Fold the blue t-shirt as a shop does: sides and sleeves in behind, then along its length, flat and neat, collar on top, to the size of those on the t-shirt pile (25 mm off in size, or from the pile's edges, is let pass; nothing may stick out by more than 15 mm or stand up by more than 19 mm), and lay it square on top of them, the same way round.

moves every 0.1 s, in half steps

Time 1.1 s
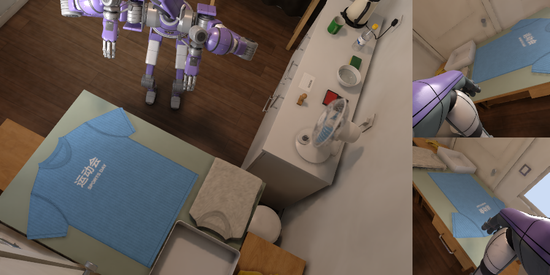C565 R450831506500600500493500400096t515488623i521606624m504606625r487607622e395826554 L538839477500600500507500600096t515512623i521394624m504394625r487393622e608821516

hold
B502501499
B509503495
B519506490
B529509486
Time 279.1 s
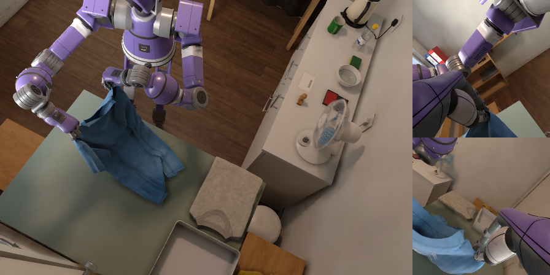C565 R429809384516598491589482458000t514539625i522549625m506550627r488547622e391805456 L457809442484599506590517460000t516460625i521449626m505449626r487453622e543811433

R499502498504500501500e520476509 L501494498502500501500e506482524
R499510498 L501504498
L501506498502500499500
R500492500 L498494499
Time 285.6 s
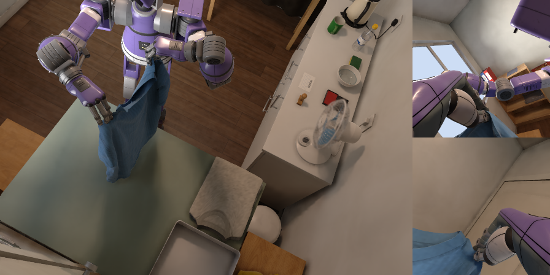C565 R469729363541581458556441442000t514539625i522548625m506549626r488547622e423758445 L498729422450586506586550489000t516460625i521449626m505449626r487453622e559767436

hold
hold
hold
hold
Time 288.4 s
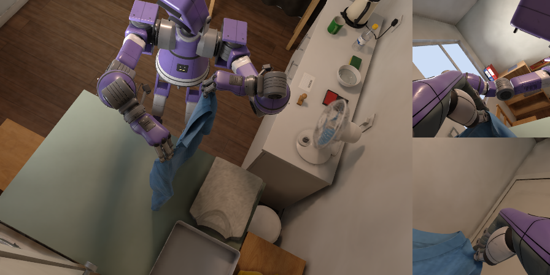C565 R517729337541581458557441442000t514539625i522548625m506549626r488547622e469759419 L546729395450586506586550489000t516460625i521449626m505449626r487453622e605767410

B513530500
B512527500
B511524500
B509519501
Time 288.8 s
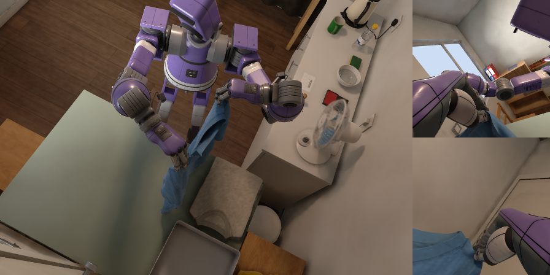C565 R527729331541581458557441442000t514539625i522548625m506549626r488547622e480759413 L556729389450586506586550489000t516460625i521449626m505449626r487453622e616767404

B506515501
B504510500
hold
hold
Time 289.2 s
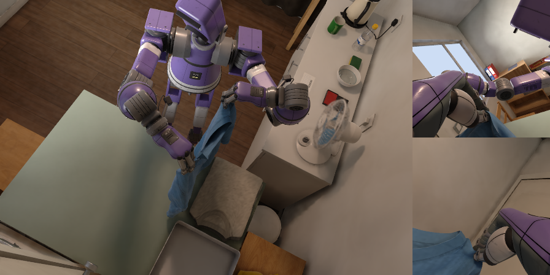C565 R531729329541581458557441442000t514539625i522548625m506549626r488547622e484758410 L560729388450586506586550489000t516460625i521449626m505449626r487453622e621767402

hold
hold
hold
hold
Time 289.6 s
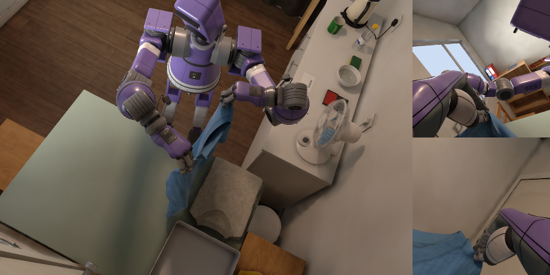C565 R530729329541581458557441442000t514539625i522548625m506549626r488547622e484759410 L559729388450586506586550489000t516460625i521449626m505449626r487453622e620767402

hold
hold
hold
hold
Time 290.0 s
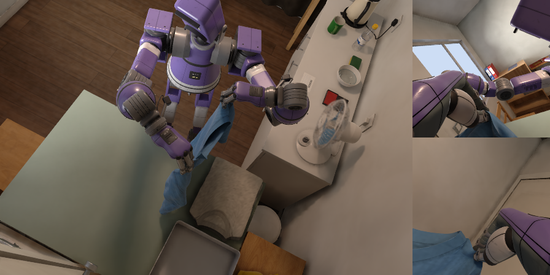C565 R530729329541581458557441442000t514539625i522548625m506549626r488547622e484759410 L559729388450586506586550489000t516460625i521449626m505449626r487453622e620767402

hold
hold
hold
hold
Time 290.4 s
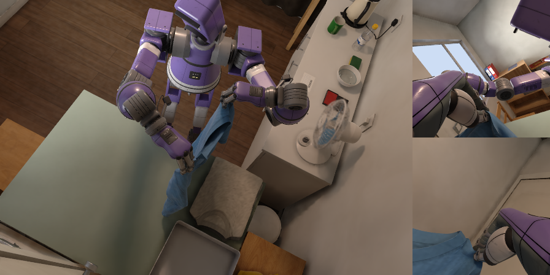C565 R530729329541581458557441442000t514539625i522548625m506549626r488547622e484759410 L559729388450586506586550489000t516460625i521449626m505449626r487453622e620767402

hold
hold
hold
hold
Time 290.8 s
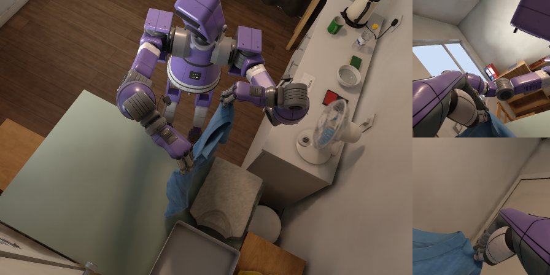C565 R530729329541581458557441442000t514539625i522548625m506549626r488547622e484759410 L559729388450586506586550489000t516460625i521449626m505449626r487453622e620767402

hold
hold
hold
hold
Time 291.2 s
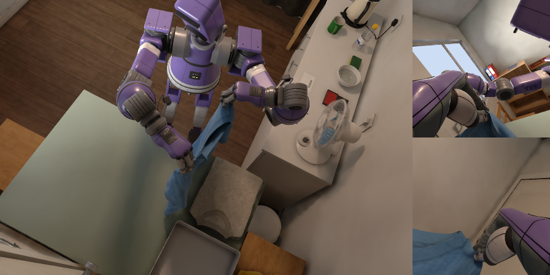C565 R530729329541581458557441442000t514539625i522548625m506549626r488547622e484759410 L559729388450586506586550489000t516460625i521449626m505449626r487453622e620767402

hold
hold
hold
hold
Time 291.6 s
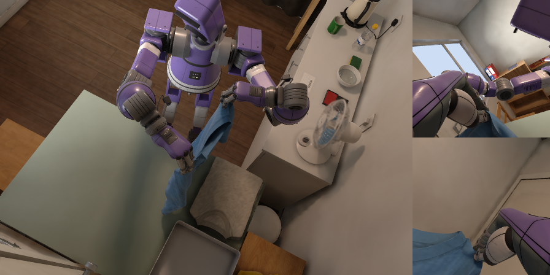C565 R530729329541581458557441442000t514539625i522548625m506549626r488547622e484759410 L559729388450586506586550489000t516460625i521449626m505449626r487453622e620767402

hold
hold
hold
hold
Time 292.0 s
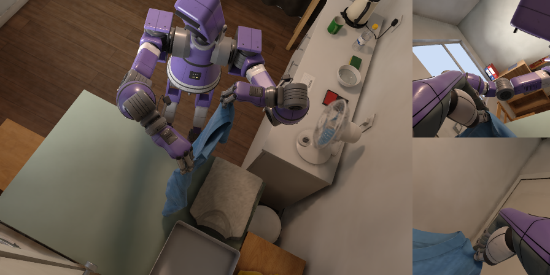C565 R530729329541581458557441442000t514539625i522548625m506549626r488547622e484759410 L559729388450586506586550489000t516460625i521449626m505449626r487453622e620767402

hold
hold
hold
hold
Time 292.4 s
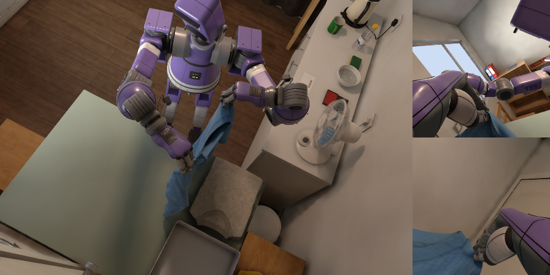C565 R530729329541581458557441442000t514539625i522548625m506549626r488547622e484759410 L559729388450586506586550489000t516460625i521449626m505449626r487453622e620767402

hold
hold
hold
hold
hold
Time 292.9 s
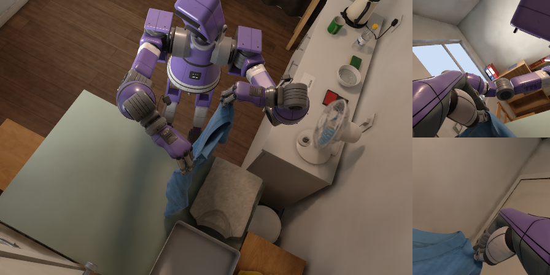C565 R530729329541581458557441442000t514539625i522548625m506549626r488547622e484759410 L559729388450586506586550489000t516460625i521449626m505449626r487453622e620767402

hold
hold
hold
hold
